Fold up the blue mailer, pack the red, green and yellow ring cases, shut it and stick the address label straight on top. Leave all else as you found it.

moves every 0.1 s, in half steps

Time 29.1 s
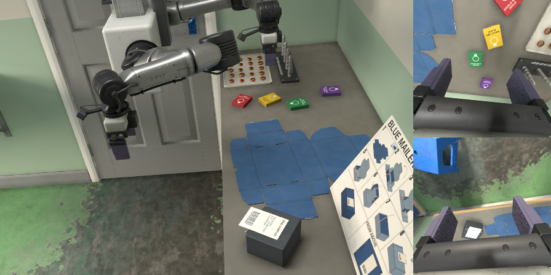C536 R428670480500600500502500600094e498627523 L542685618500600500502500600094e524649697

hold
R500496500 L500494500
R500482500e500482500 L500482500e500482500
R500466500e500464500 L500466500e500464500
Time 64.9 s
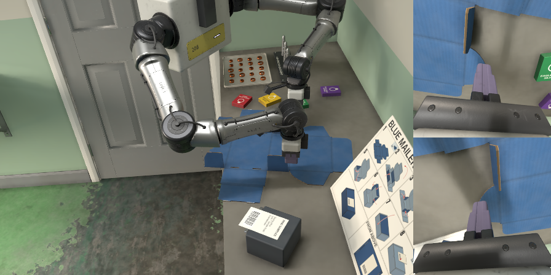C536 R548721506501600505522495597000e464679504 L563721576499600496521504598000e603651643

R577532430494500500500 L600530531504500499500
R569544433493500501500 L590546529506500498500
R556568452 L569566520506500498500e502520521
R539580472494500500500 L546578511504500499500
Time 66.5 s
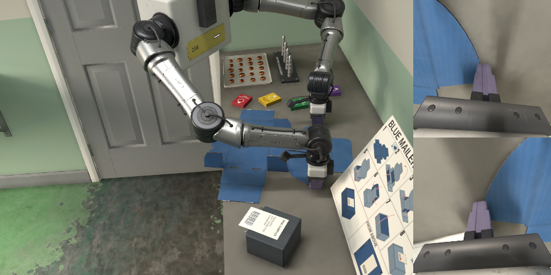C536 R563739496500600498521502598000e484680514 L581739579500600501521499598000e604659649

R501498510 L498498494
R502488512 L498486494
R503474513 L498472491
R506464516 L498460486
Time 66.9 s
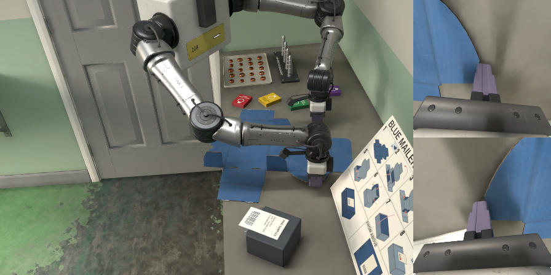C536 R563736496500600498522502598000e483680513 L581736578500600501521499598000e604657649

R507460520 L496458480
R508460528 L494458471
R510464536504500499500 L490460464496500501500
R513472547516500497500 L490468454487500503500e496488480
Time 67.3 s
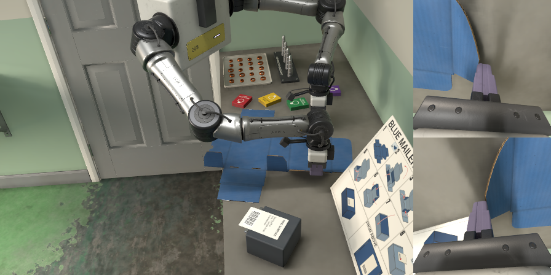C536 R564727501500600499522501598000e483677511 L580727574500600500521500598000e604653647

R514482556526498494500 L488480445475500505500e497496487
R515498564530498493500 L487498441470500507500
R511508559529500494500 L485506445471500506500
R510510552519500497500 L486512446481500503500
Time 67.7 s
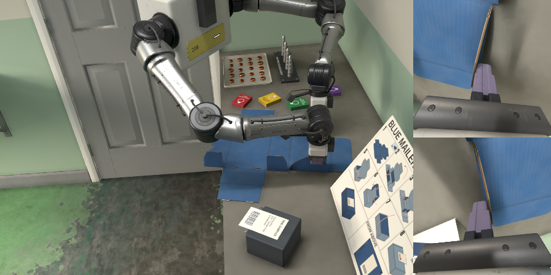C536 R566726512504598518521481596000e483680513 L577726562496598482521519596000e603655645

R508510540 L487516448
R507514533502500499500 L490526454
R505514525499500498500e504504505 L493526467
R498494491490500503500 L501496504510500499500
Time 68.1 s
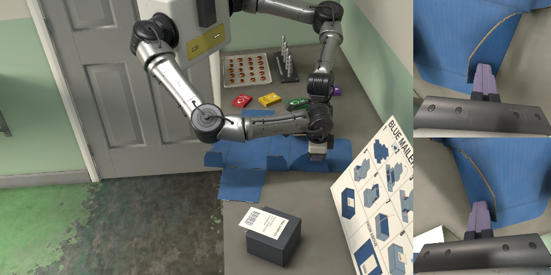C536 R568729518504598518521481596000e484682515 L576731554496598481521520596000e600659637

R488474452478500505500 L509460545522500495500
R483472420473500505500 L519454578528500492500
R477482417474500506500 L522468588526502494500e522458542
R457474458483500504500 L531480568519514497500
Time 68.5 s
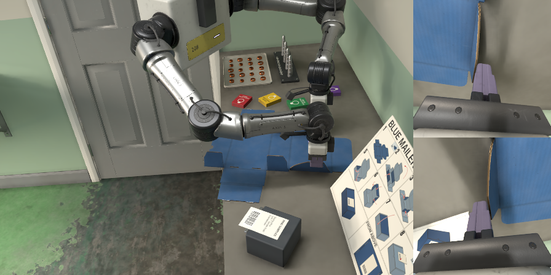C536 R564724504500600501521499598000e483677511 L579723569500600498523502597000e603652642

R441462513 L540480529509530498500
R445468562 L541484499504538499500
R464492588 L540486485502540499500
R482526594501500502500 L537492476500540500500
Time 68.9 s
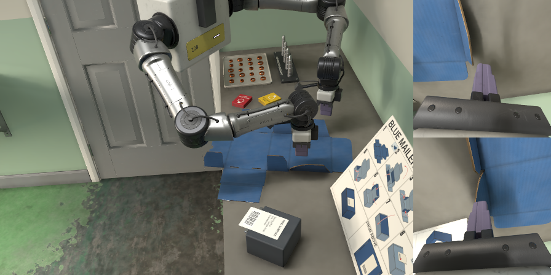C536 R554719516501600499521501598000e473678507 L587720569500600500548500588000e604648645

R492556577e499534517 L536496472500540500500
R496584545e501536520 L530500464500540500500
R499594517 L529502460500540500500
R500576503 L526504460500540500500
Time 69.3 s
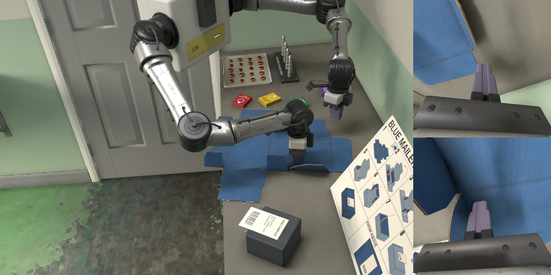C536 R553736524500600499521501598000e473686511 L594720561500600500571500571000e602649640

R500548503 L527506461500540500500
R501520502 L526506462500540500500e484502466
L529508463499540498500
L530508464499540498500
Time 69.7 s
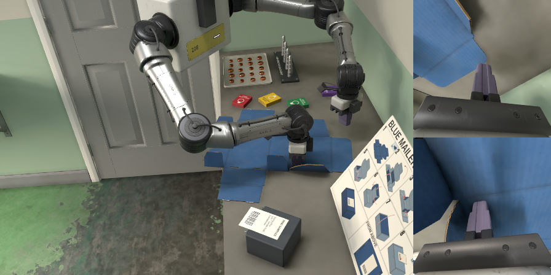C536 R553738524500600500521500598000e473688512 L600722553500600500588500548000e599650632

L528512465500540500500
L527514467500540500500
L528520471500540500500
L528524471499540498500
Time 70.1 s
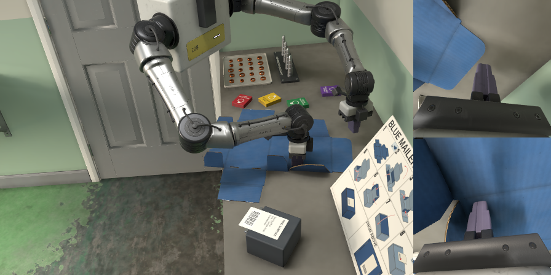C536 R553738524500600500521500598000e473688512 L605725546499600500598501521000e595654625

L526528472499540498500
L520534478502540499500
L516538484502540499500
L506544492499540498500
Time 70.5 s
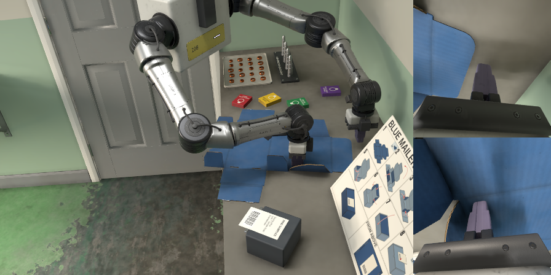C536 R553738524500600500521500598000e473688512 L609732542500600501600500493000e588660617

L502542499499536498500
L498528501500524500500
hold
L501500502
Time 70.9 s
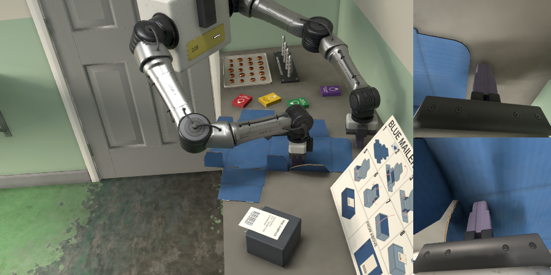C536 R553738524500600500521500598000e473688512 L609737542500600500598500479000e586664615

hold
hold
hold
L503500503
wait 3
L497500503e503492503
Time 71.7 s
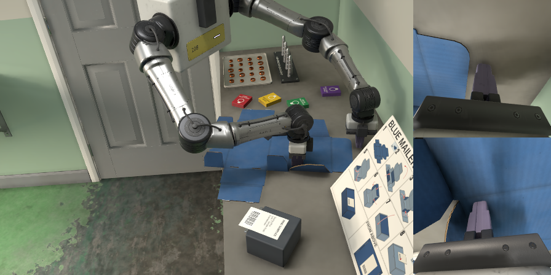C536 R553738524500600500521500598000e473688512 L609737542500600500598500479000e586664616

L494502505499502498500
L494508505
L495516504
L493514504
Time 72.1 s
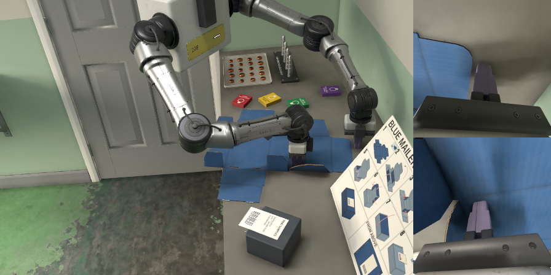C536 R553738524500600500521500598000e473688512 L608739543501600500598499478000e587664616

L490506503
L488504505
L485504504
L490502503
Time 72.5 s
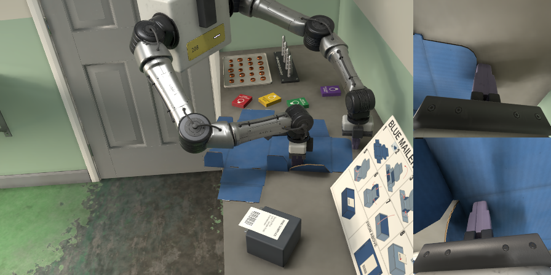C536 R553738524500600500521500598000e473688512 L606739543501600500598499478000e587664617

L494498502
L494486502
L493472504
L488462505
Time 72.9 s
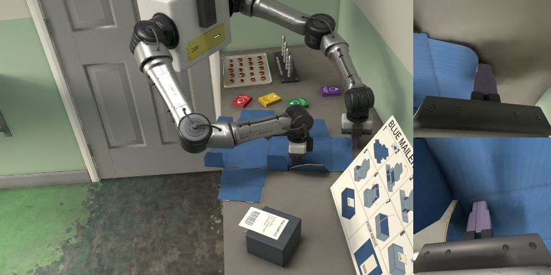C536 R553738524500600500521500598000e473688512 L605736543501600500598499478000e589662618

L483458504
L474456506
L467458507e517466514
L454466510
